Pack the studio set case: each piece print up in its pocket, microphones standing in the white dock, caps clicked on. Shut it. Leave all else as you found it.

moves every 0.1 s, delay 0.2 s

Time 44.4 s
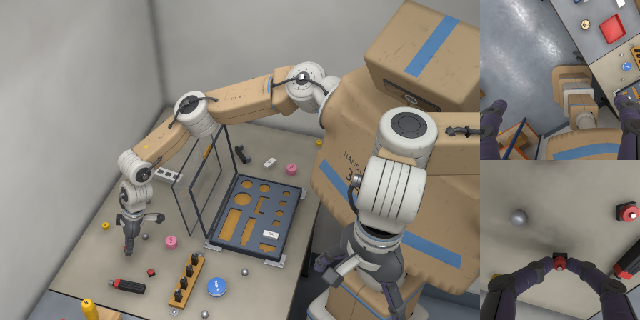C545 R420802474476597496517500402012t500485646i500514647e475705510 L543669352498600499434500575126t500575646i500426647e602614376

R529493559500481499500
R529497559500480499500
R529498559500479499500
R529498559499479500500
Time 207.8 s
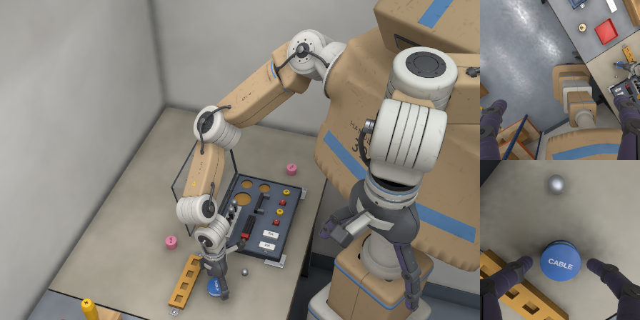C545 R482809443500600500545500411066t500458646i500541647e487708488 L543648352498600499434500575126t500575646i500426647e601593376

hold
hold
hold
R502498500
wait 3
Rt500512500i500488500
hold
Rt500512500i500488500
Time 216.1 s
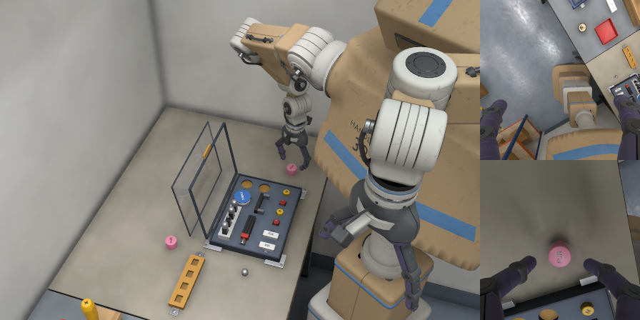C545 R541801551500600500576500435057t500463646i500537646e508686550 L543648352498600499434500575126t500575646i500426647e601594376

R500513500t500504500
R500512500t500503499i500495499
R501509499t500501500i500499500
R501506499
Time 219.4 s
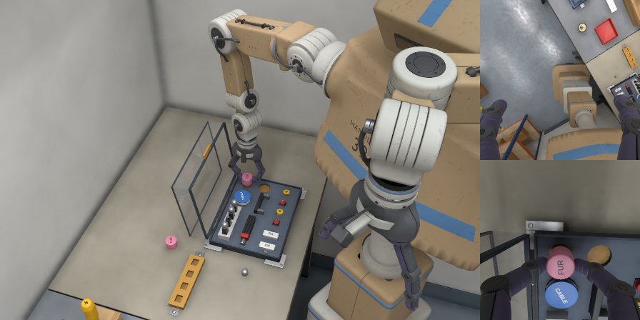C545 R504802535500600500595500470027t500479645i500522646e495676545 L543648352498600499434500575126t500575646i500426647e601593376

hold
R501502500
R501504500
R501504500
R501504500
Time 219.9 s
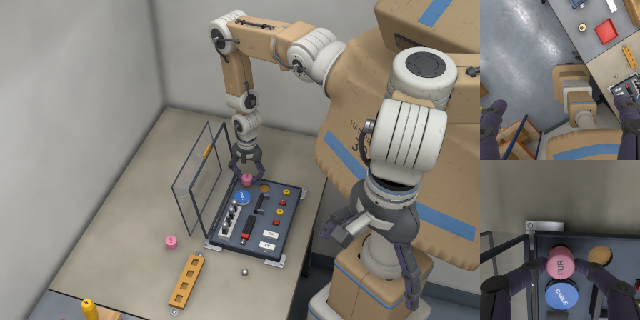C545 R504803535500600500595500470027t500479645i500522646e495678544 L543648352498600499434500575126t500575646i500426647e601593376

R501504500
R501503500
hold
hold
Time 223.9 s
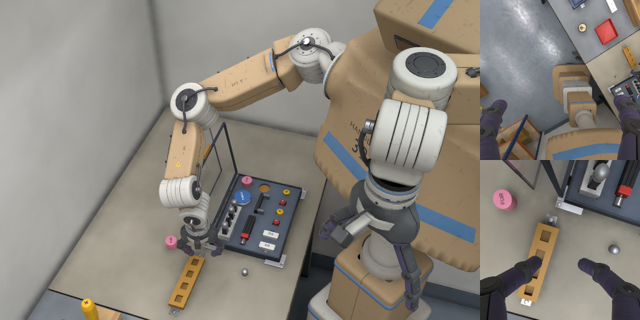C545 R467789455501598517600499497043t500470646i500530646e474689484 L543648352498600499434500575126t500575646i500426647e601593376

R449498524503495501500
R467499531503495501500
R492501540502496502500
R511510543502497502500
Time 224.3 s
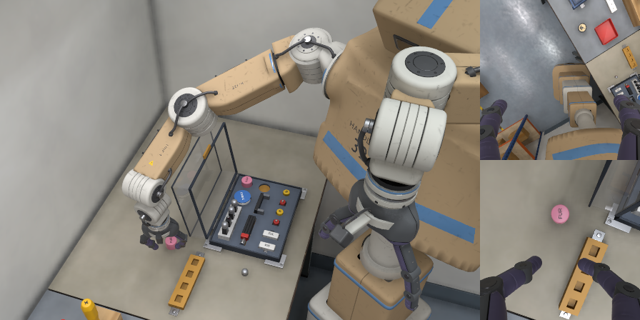C545 R445789463500598521600499504043t500470646i500530646e475687478 L543648352498600499434500575126t500575646i500426647e601593376

R519521532
R516527518
R509524505
R504516500
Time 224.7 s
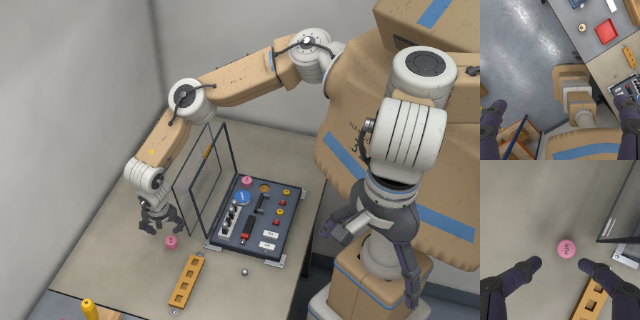C545 R447795478498597523600500508043t500470646i500530646e475690490 L543648353498600499434500575126t500575646i500426647e601593376

R502506500
hold
hold
hold
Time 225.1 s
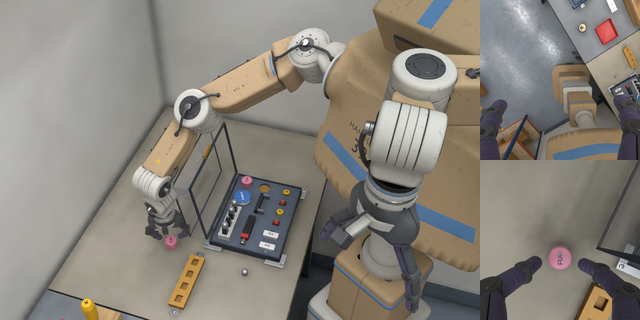C545 R448802478498597523600500508043t500470646i500530646e477694487 L543648352498600499434499575126t500575646i500426647e601593376

hold
hold
R503497499
hold
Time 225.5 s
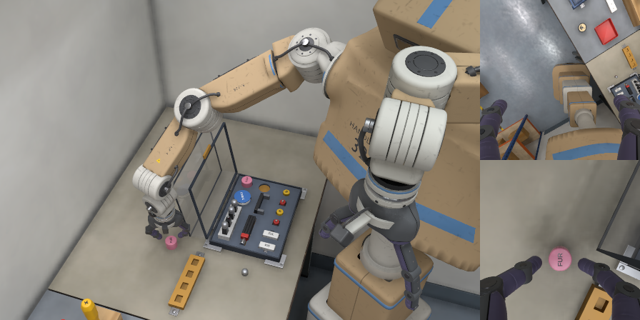C545 R448802478498597523600500508043t500470646i500530646e477694488 L543648352498600499434500575126t500575646i500426647e601593376

hold
hold
R501504501501499500500t500498500i500502500
R501509502
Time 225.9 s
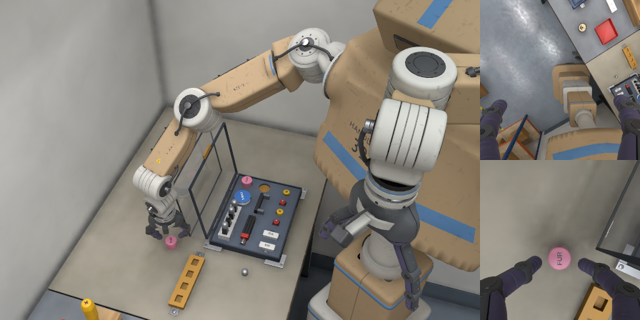C545 R449801478498597523600500508043t500470646i500530646e477693488 L543648352498600499434500575126t500575646i500426647e601593376

R502512501
R502511500
R502508500
R502505500
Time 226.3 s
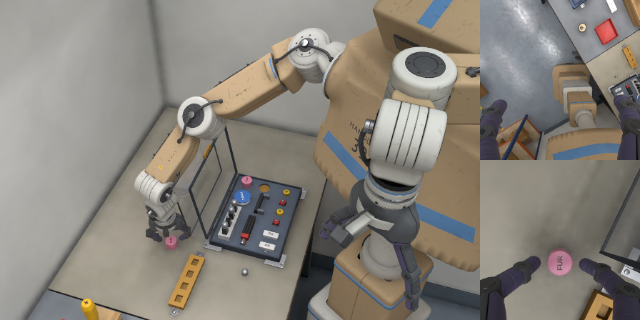C545 R448806478498597524600500508047t500468646i500531646e480698483 L543648352498600499434500575126t500575646i500426647e601593376

R501502500
hold
hold
hold
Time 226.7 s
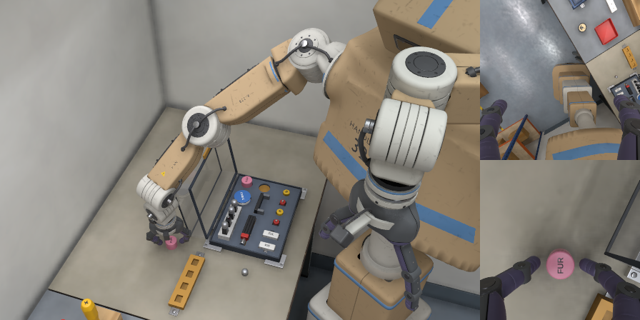C545 R448809479498597524600500508047t500468646i500532646e481700480 L543648352498600499434500575126t500575646i500426647e601593376

Rt500512500i500488500
hold
Rt500513500i500488500
Rt500502499i500497499
Rt500508497i500488496
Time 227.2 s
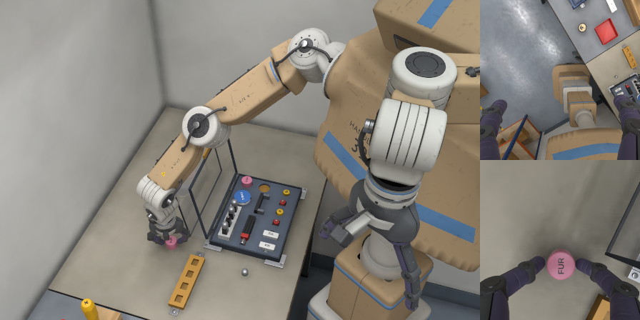C545 R448809478498597524600500508030t500477647i500524647e481700480 L543648352498600499434500575126t500575646i500426647e601593376

Rt500514494i500478491
Rt500517493i500475489
Ri500475490
R502490500t500518493i500474490
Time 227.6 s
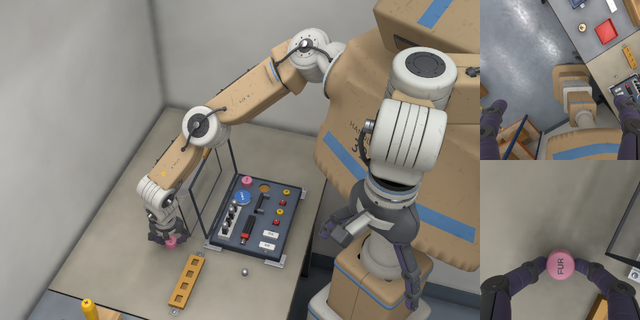C545 R448809479498597524600500508028t500478646i500523646e481700480 L543648352498600499434500575126t500575646i500426647e601593376

R502478500
R494469492
R481468479
R485474465
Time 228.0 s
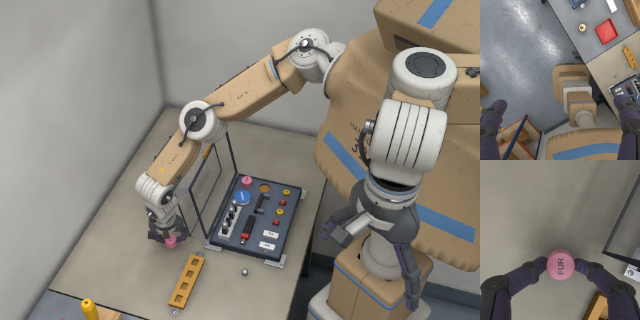C545 R448803478497597524600500509027t500479646i500522646e477694485 L543648352498600499434500575126t500575646i500426647e601593376

R506485456
R532495458
R551498468
R561498480
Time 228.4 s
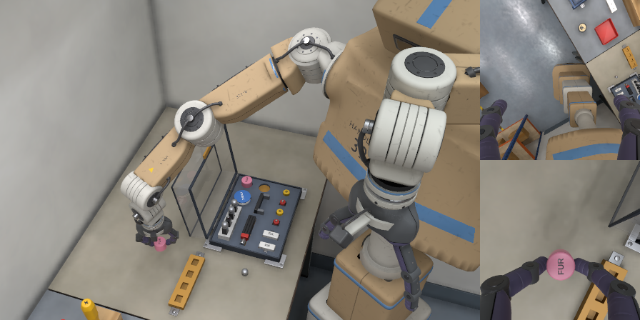C545 R445796463498597524600500508027t500479646i500522646e479693473 L543648352499600499434500575126t500575646i500426647e601593376

R565498486
R568498493
R567498504500500499500
R562499519e501505516
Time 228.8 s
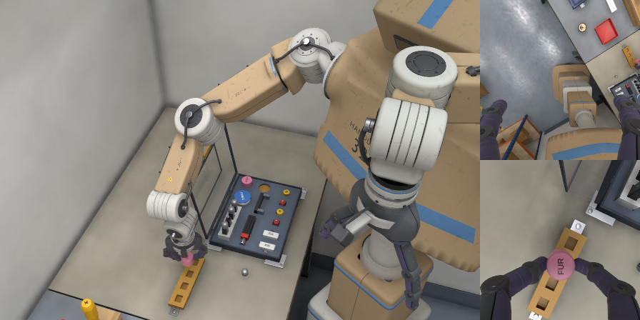C545 R469796455497597524600501509027t500479646i500522646e478695479 L543648353498600499434500575126t500575646i500426647e601593376

R554499536e499502524
R546499550e500502535
R537500558e501501544
R529500562
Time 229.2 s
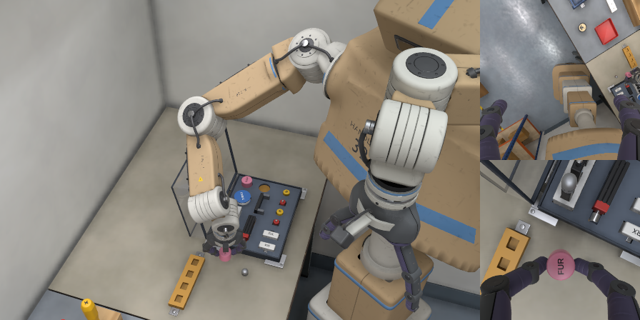C545 R493795464497597524600501509027t500479646i500522646e479697490 L543648352498600499434500575126t500575646i500426647e601593376

R525499563
R524498564500499499500
R523498564
R523499564
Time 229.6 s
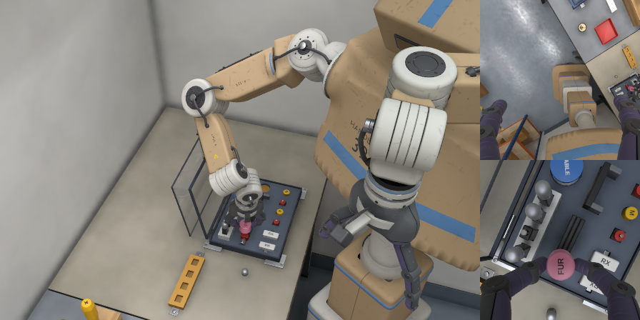C545 R504796490497597524600500509027t500479646i500522646e481695511 L543648352498600499434500575126t500575646i500426647e601593376

R523499562
R522501559
R518504553
R513509540
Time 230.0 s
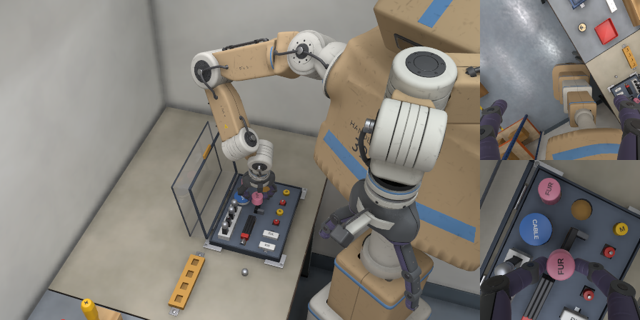C545 R514796516498597525600500510027t500479646i500522646e487687531 L543648352498600499434500575126t500575646i500426647e601593376

R508513523
R505513509
hold
R501501500
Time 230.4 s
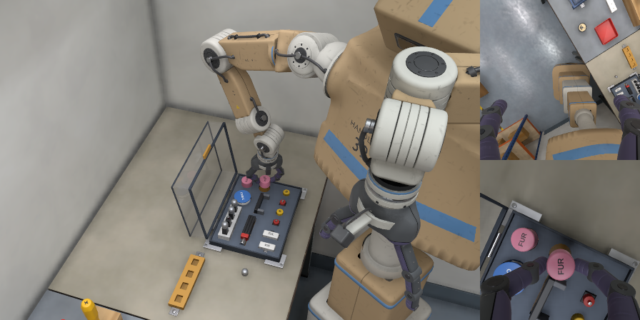C545 R518801530498597524600500510027t500479646i500522646e490687535 L543648352498600499434500575126t500575646i500426647e601593376

hold
hold
hold
hold
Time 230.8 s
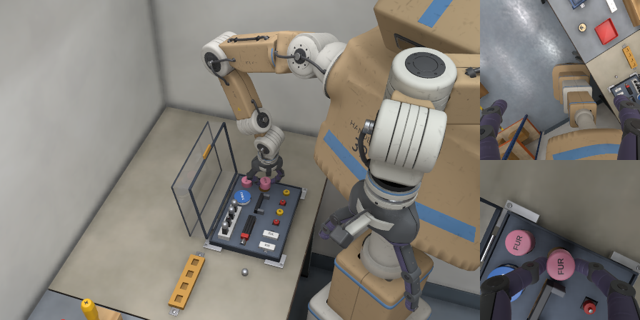C545 R518802530498597524600500510027t500479646i500522646e490687535 L543648352498600499434500575126t500575646i500426647e601593376

R501499500
hold
R501499500
R501499500
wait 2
R500501500
R500504500
R500505500
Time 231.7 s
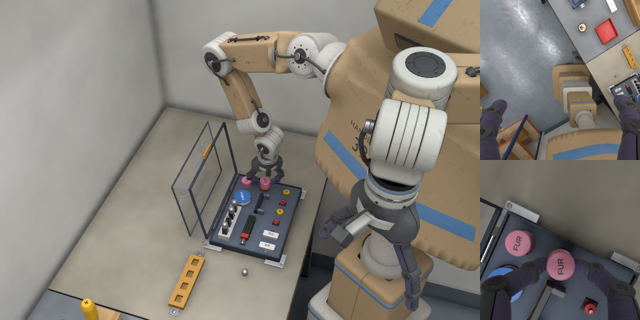C545 R518802530498597524600500510027t500479646i500522646e490687535 L543648352498600499434500575126t500575646i500426647e601593376

R501504500
R501503500
R501503500
hold
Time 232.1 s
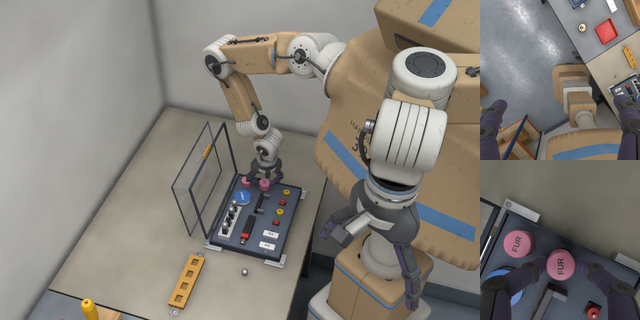C545 R517804530498597524600500510027t500479646i500522646e490689534 L543648352498600499434500575126t500575646i500426647e601593376

R502500500
hold
hold
Rt500514495i500479492
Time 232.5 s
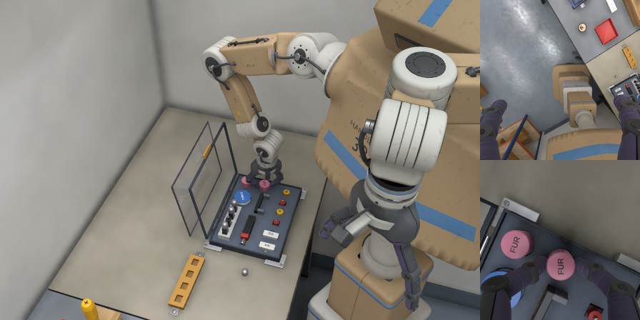C545 R517806530498597524600500510027t500479646i500522646e491690534 L543648352498600499434500575126t500575646i500426647e601593376

Rt500505499i500492498
Rt500499500i500501500
Rt500497500i500503500
Rt500496500i500504500
hold
Rt500497500
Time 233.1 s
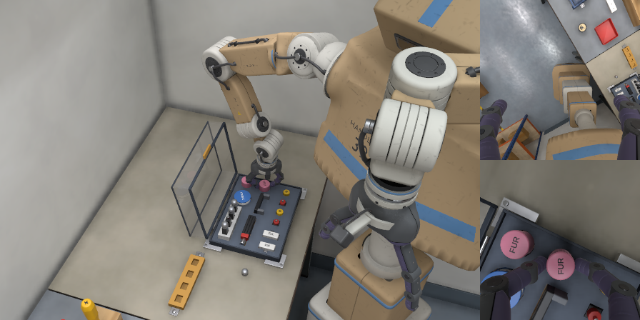C545 R517806530498597524600500510032t500476646i500525646e491690534 L543648352498600499434500575126t500575646i500426647e601593376

hold
Rt500498500
R501495500
R501491500
R501487500i500501500
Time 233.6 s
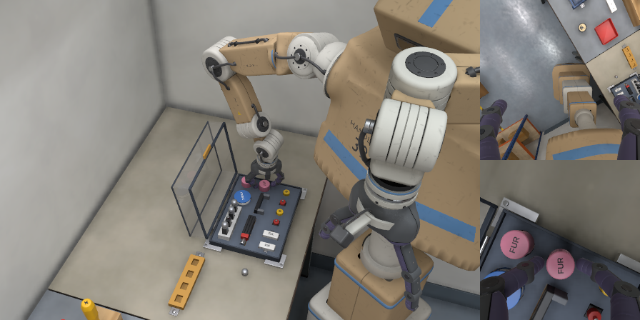C545 R517805530498597524600500510038t500472646i500527646e491689534 L543648352498600499434500575126t500575646i500426647e601593376

R501484499
R499485491
R497488480
R494492465499500500500
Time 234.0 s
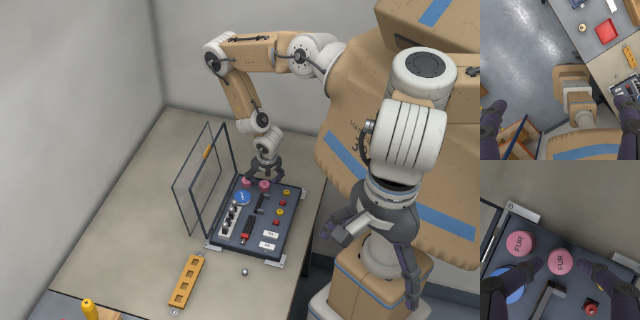C545 R517800530498597524600500510039t500472646i500528646e490685536 L543648352498600499434500575126t500575646i500426647e601593376

R491495452497500500500
R490498444495501500500
R489499441494501499500
R488499440494500499500e488514467
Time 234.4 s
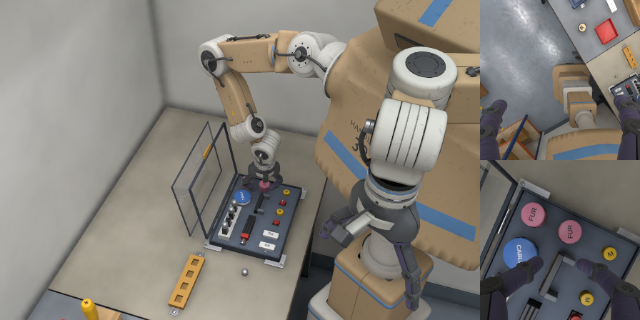C545 R514798514498598520600500510040t500472646i500528646e487689529 L543648352498600499434500575126t500575646i500426647e601593376

R488499440494500500500e488513465
R488498439493500500500
R489498439493501499500
R489499441494501499500
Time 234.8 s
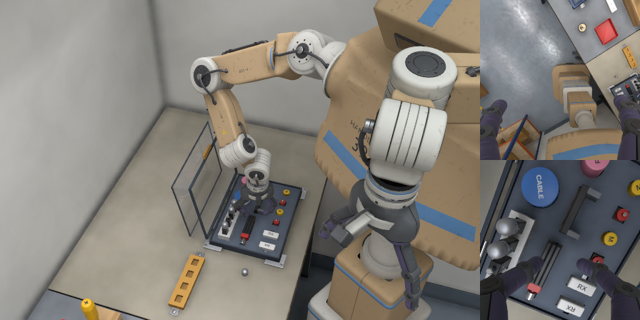C545 R509798489499599511600500509040t500472646i500528646e483695516 L543648352498600499434500575126t500575646i500426647e601593376

R489500442494500500500
R491503450495500500500
R492506457
R496510473498500500500
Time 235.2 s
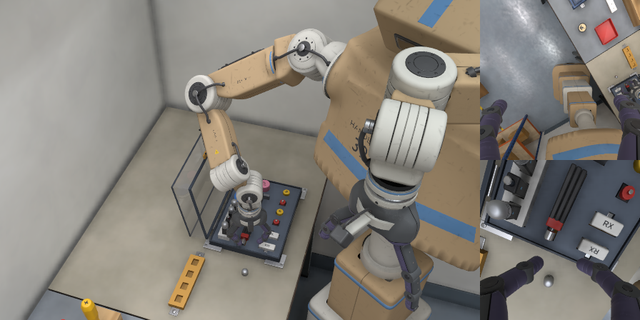C545 R504798465500600502600500508040t500472646i500528646e481699502 L543648352498600499434500575126t500575646i500426647e601593376

R499512487
R500509496
R501503499
hold
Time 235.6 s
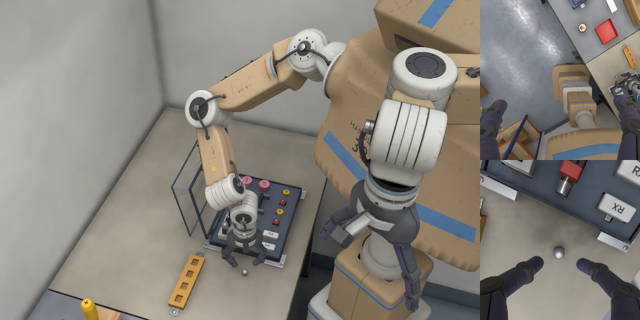C545 R502803455501600500600499508040t500472646i500528646e482702496 L543648352498600499434500575126t500575646i500426647e601593376

hold
R501503500500500501500
R501508501
R501511501
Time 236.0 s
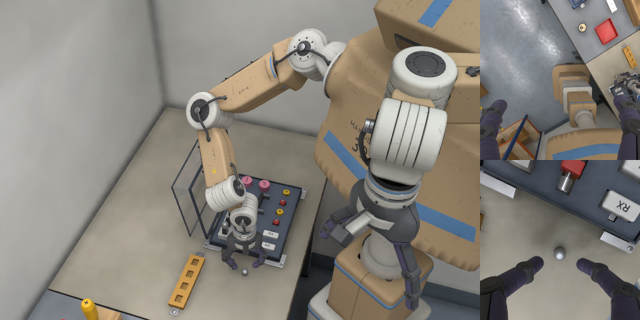C545 R502804455500600500600500508040t500472646i500528646e483702496 L543648352498600499434500575126t500575646i500426647e601593376

R501511500
R501508500
R502506500
hold
